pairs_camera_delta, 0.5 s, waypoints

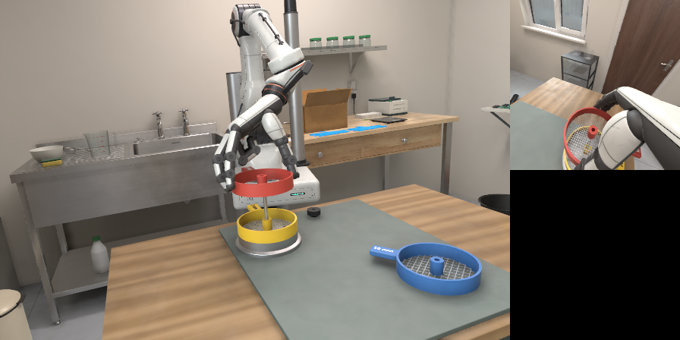R 16 14 786, 20 97 -13, -94 16 -30, 129, tips 21 -8 177, 34 142 178, 9 142 178, -15 61 79, -31 60 72. Base. Camera 379, -8 -96 -25

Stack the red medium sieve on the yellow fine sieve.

position x=+3 y=+9 z=+5 rotation rx=+1.4 ry=-0.1 rz=+0.1 grip=-15 thumb thumb_x=+1 thumb_y=+31 thumb_z=+3 index index_x=-1 index_y=-19 index_z=+3 middle middle_x=+0 middle_y=-14 middle_z=+1 ring ring_x=+0 ring_y=+0 ring_z=+0 little little_x=+1 little_y=-1 little_z=+1 | base forward=+0 left=+0 turn_left=+0.0
